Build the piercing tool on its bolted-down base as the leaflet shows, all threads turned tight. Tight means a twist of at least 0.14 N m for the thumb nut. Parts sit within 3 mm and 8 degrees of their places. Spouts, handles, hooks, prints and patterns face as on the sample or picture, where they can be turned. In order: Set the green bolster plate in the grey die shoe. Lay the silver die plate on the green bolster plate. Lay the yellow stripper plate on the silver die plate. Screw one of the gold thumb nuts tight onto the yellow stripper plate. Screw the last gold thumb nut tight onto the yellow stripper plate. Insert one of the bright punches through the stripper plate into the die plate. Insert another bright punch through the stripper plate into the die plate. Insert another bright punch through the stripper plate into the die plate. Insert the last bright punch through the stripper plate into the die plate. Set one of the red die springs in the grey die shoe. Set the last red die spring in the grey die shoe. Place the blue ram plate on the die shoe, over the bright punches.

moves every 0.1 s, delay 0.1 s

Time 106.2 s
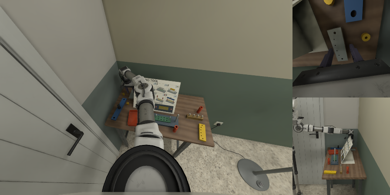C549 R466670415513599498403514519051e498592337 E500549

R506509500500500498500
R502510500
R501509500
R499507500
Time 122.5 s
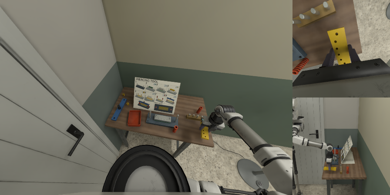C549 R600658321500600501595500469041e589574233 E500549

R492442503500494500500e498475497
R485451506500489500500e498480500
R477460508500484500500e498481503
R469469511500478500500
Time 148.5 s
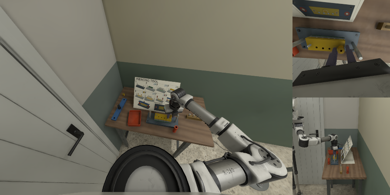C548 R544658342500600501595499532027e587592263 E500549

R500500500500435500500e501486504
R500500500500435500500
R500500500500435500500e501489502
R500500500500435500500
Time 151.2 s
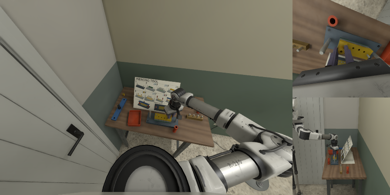C549 R544658342500600501405500468020e588577266 E500549

R500500500500540500500
R500500500500552500500e500507499
R500500500500559500500
R500500500500560500500e500510498
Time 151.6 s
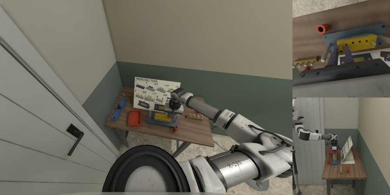C548 R544657342500600501403500525020e588577266 E500549

R501500500500560500500
R501500500500560500500
R501500500500561500500e500512497
R501500500500561500500
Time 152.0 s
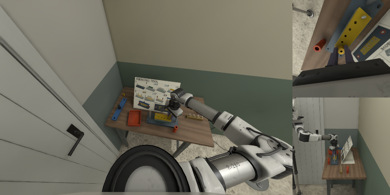C549 R544658342501600501453500588020e588581266 E500549

R501500500500560500500
R501500499500560500500
R501500499500560500500e500512495
R501500499500561500500
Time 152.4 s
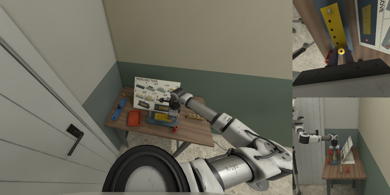C549 R544658343501600501544499590020e588587264 E500549

R501500499500561500500
R501500499500560500500e499514496
R501500499500560500500
R501500498500560500500
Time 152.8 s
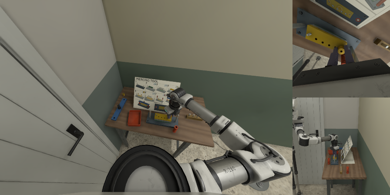C549 R544658343501600501593499538020e587590264 E500549

R501500498500560500500e497515497
R500500498500560500500
R500500498500560500500
R500500499500560500500
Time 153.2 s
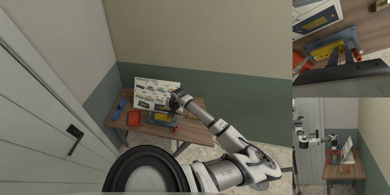C549 R544658343501600501585500448020e586598262 E500549

R500500499500560501500e495519498
R500499499500561501500
R499499499500561501500
R499499499500560501500e493520498
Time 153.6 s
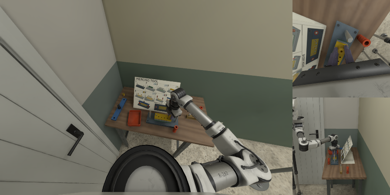C549 R544658342501600501528500404020e585603262 E500549

R499499500500560501500
R499499500500558501500
R499499500501549500500
R499499501501536500500
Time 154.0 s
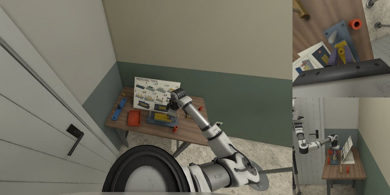C549 R544658342501600500450501413020e582611261 E500549

R499499501501520500500
hold
hold
hold
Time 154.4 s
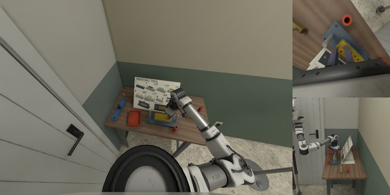C549 R544658342501600500430501429020e581614261 E500549

R499499501501499500510
R499499501501499500507
hold
hold
R500500500500493500500
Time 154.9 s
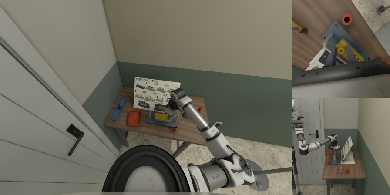C549 R544658342501600501430501428027e581614261 E500549

R501500500500483500500
R500500500500468500500e504492500
R500500500500453500500
R500500500499443500500
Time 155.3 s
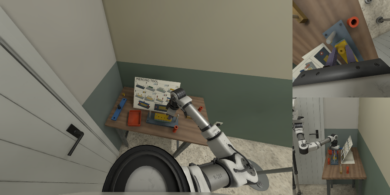C548 R544658342501600501455501411027e582612261 E500549

R501500500499440500500
R500501500500440500500
R500500500500440500500
R500500499500440500500e504484501
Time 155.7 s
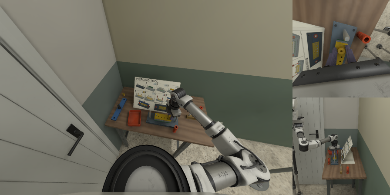C549 R544658342501600501535500406027e585604262 E500549

R500500499500440500500
R500500500500440500500
R500500500500439500500
R500500500500439500500e503486501
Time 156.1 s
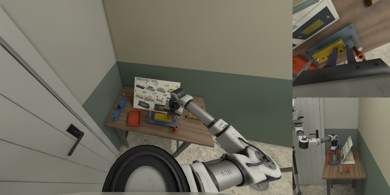C548 R544658342501600501596499473027e587595263 E500549

R500500500500440500500
R500500500500440500500
R500500500500440500500e502488501
R500500499500440500500
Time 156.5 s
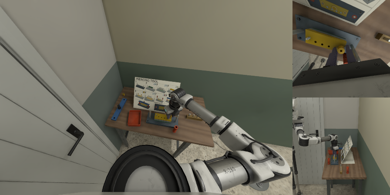C549 R544658342501600501590499544027e587591263 E500549

R500500500500440500500
R500500500499440500500
R500500500499440500500e500491504
R500500500500439500500
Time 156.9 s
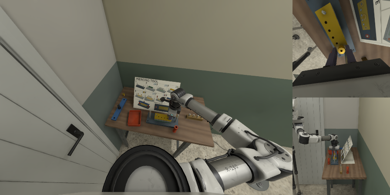C549 R544658342501600500518500598027e588585265 E500549

R500500500500439500500
R500500500500440500500
R500500500500440500500
R500500500500440500500e500494501
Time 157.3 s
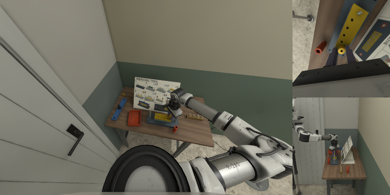C549 R544658342501600501448500585027e588582266 E500549

R500499500500440500500
R500500500500440500500
R500500500500439500500
R500500499499446500500
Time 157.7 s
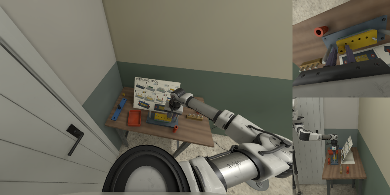C549 R544658342501600501400501508027e588577266 E500549

R500500500500457500500e500497501
R500500500500472500500
R500500500500487500500
hold
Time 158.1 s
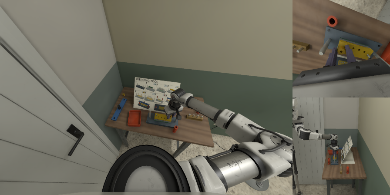C548 R544659342501600501406501465027e588576267 E500549

R500500500500500500500
hold
R500500500500500500488
hold
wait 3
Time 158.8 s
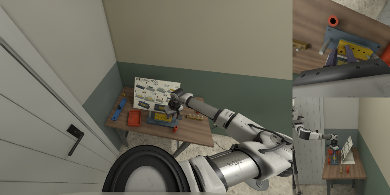C549 R544659342501600501406501465021e588576267 E500549

hold
R500500500500502500500
R500500500500511500493
R500500500500524500504
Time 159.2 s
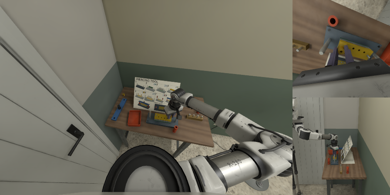C549 R544659342501600501405501470020e588577267 E500549

R500500500500540500500
R500500500500552500500e500507499
R500500500500559500500
R501500500500560500500e500510498
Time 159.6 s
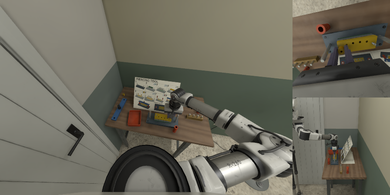C549 R544658342501600501406500534021e588578266 E500549

R501500500500560500500
R501500500500560500500
R501500500500561500500e500510497
R501500500500561500500
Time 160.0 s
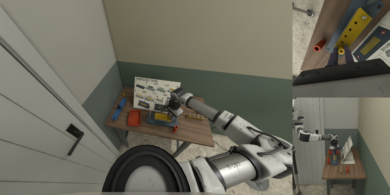C549 R544658342500600500462500593021e588582266 E500549

R502500499500561500500
R502500499500560500500e500513495
R502500499500560500500
R502500499500561500500
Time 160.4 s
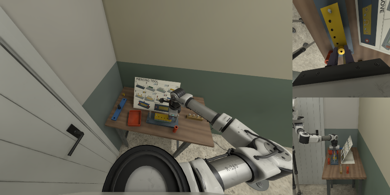C549 R544658343500600501533499594021e588585265 E500549

R502500498500561500500
R502500498500560500500e499513495
R501500498499560500500
R501500498499560500500e498516497
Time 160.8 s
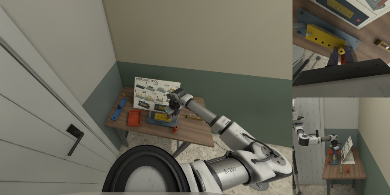C549 R544658343500600501592499539021e588590263 E500549

R501500498499561500500
R501500498499561500500
R500500498499560500500e497517497
R500499498499560500500
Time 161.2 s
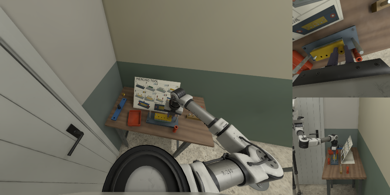C549 R544658343501600501590500457021e587596263 E500549

R500499498500560501500
R500499498500560501500
R499499499500560501500e494520497
R499499499500560501500
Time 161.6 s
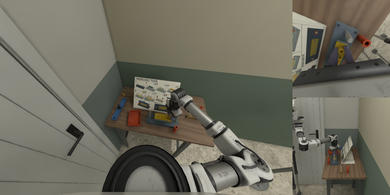C549 R544658342501600501519501402021e585604261 E500549

R499499499500560501500
R499499500500559501500
R499499500500549501500e492520499
R499499500500536500500
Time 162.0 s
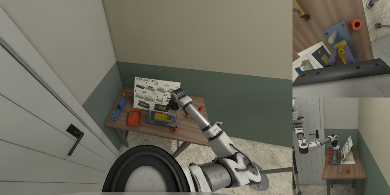C549 R544659342501600500451501413021e582610261 E500549

R499499500501520500500
hold
hold
hold
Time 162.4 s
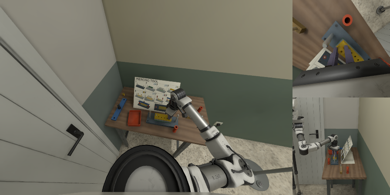C549 R544659342501600500431501428020e581615261 E500549

R500499501500500500510
R500499501500500500506
hold
hold
hold
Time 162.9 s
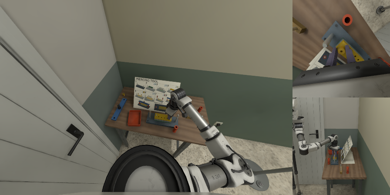C549 R544658342501600500430501428030e581615261 E500549

hold
R500500500500493500500
R500500500500481500500
R500500500500465500500
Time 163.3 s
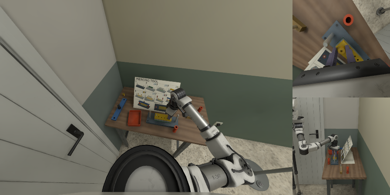C549 R544658342501600500435501424026e581614261 E500549

R499500499500449500500
R500500499500440500500
R500500499500436500500
R500500500500435500500e505483502
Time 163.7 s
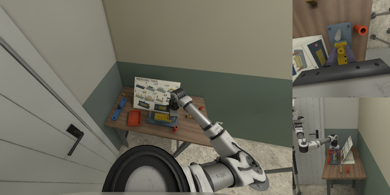C549 R544658342501600501511501401026e584605261 E500549

R500500500500435500500
R500500500500435500500
R501500500500436500500
R500500500499435500500
